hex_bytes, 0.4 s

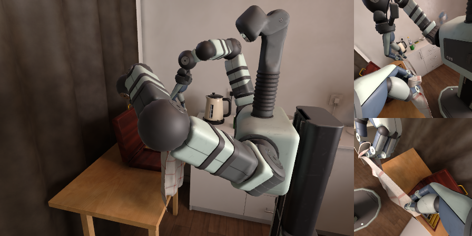R 26 279 833, 42 90 -11, -87 43 23, 0, tips 14 35 106, 19 45 106, 4 43 108, -10 38 102. L -21 281 686, 44 89 -11, -25 1 -97, 1, tips 13 -36 102, 18 -49 104, 4 -49 104, -11 -47 102. Base. Camera 637, 0 34 94, 100 -1 0

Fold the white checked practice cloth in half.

74CAA2AAD82680581BFFF800800800800800800800800800800800800561757ABA7FE81C7FEFF8800800800800800800800800800800800800800800800
